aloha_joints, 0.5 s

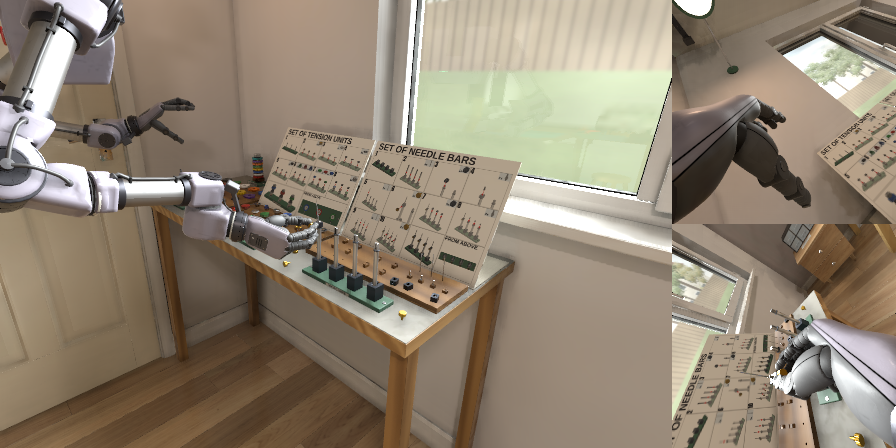R joints -36 30 119 125 40 17, 379 -396 131, 99 15 -1, 13 -91 -40, 7, tips 15 36 124, 21 58 124, 5 60 125, -12 43 56, -28 40 51. L joints -58 15 135 1 28 -1, 289 257 288, 92 -15 -37, -34 20 -92, 96, tips 15 12 123, 26 -105 124, 5 -106 125, -16 -106 122, -40 -102 103. Torso joints 610. Base. Camera -10 -1086 434, 52 78 -35, 84 -55 1
[-1.005, 0.259, 2.358, 0.015, 0.495, -0.013, 1.00, 0.015, 0.012, 0.123, 0.026, -0.105, 0.124, 0.005, -0.106, 0.125, -0.016, -0.106, 0.122, -0.040, -0.102, 0.103, -0.622, 0.525, 2.074, 2.189, 0.690, 0.293, 0.08, 0.015, 0.036, 0.124, 0.021, 0.058, 0.124, 0.005, 0.060, 0.125, -0.012, 0.043, 0.056, -0.028, 0.040, 0.051, 0.610, 0.000, 0.000, 0.000]

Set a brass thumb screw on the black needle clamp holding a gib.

[-1.007, 0.260, 2.360, 0.019, 0.495, -0.018, 1.00, 0.015, 0.012, 0.123, 0.026, -0.105, 0.124, 0.005, -0.106, 0.125, -0.016, -0.106, 0.122, -0.040, -0.102, 0.103, -0.653, 0.826, 2.118, 2.740, 0.697, 0.487, 0.00, 0.015, 0.044, 0.122, 0.021, 0.055, 0.124, 0.005, 0.054, 0.123, -0.012, 0.043, 0.057, -0.028, 0.041, 0.051, 0.610, 0.000, 0.000, 0.000]
